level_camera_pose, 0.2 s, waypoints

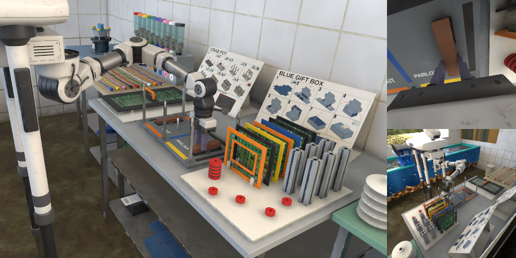R 64 562 1117, 1 100 0, 52 0 -86, 30. Base. Camera 1405, 3 41 91, 100 -6 0
R516641529501600500552500414030 B500500500

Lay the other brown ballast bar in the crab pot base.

R516642529501600501552500414000
